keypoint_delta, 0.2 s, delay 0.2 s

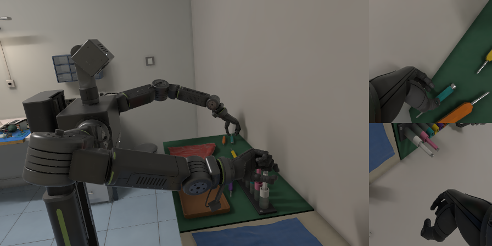R 201 322 530, 91 4 -42, 42 -2 91, 13, tips 14 22 91, 14 57 92, 6 37 63, -8 34 55, -18 33 50. L 224 521 1291, 0 100 0, -99 0 14, 23, tips 13 -21 104, 18 -57 105, 3 -57 105, -10 -58 102, -23 -59 92. Base. Camera 564, -2 32 95, 100 7 0

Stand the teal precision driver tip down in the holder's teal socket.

R500500500502500504498500496t500500500i500500500m500500500r500500500l500500500 L500520500505501499496501500t500500501i500500500m500500500r500500500l500500500
